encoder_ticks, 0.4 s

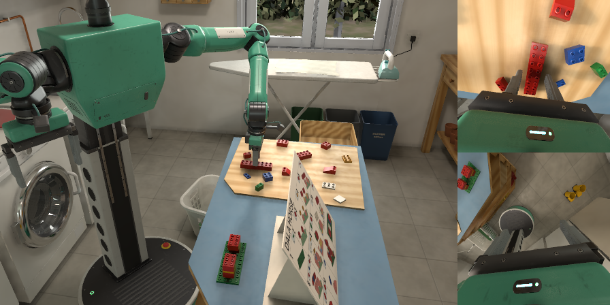R joints 123 73 -108 122 -74 97 -132, 445 -368 413, 0 0 -100, 0 -100 0, 110. L joints 47 83 -89 124 -121 60 83, 341 418 48, 0 0 -100, 55 -83 0, 49. Torso joints 780. Base. Camera 1193 -569 840, -62 60 -50, 71 71 -2
3453,2884,825,3436,1202,3157,548,110,2582,2990,1036,3456,673,2729,2994,49,780,0,0,2048

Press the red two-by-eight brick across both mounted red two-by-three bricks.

3453,2884,825,3437,1202,3157,548,110,2560,2969,1027,3428,650,2705,3002,49,780,0,0,2048
